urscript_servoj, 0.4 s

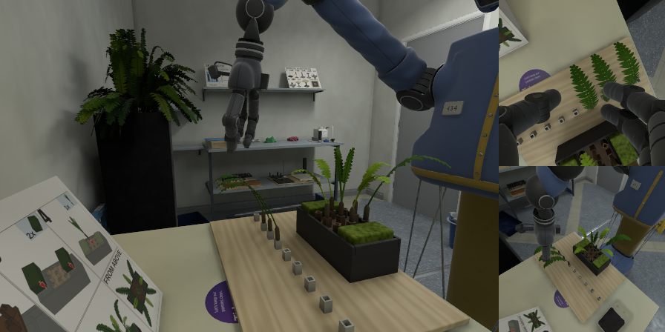R joints 129 7 -130 88 -66 30 -75, 860 -27 1085, 13 -16 -98, -52 -85 7, 50, tips 0 -37 177, 15 35 178, -15 35 178. Torso joints 629. Base. Camera 992 533 1132, -27 -94 -19, -96 28 -2
servoj([2.2558, 0.1184, -2.2702, 1.5305, -1.1504, 0.5318, -1.3175])
rq_move(172)
set_thumb([0.000, -0.037, 0.177])
set_index([0.015, 0.035, 0.178])
set_middle([-0.015, 0.035, 0.178])
set_torso([0.629])
set_base([0.000, 0.000, 0.0000])

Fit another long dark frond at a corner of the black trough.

servoj([2.1456, 0.1733, -2.2137, 1.4680, -1.1194, 0.4318, -1.8428])
set_base([0.000, 0.000, -0.0001])
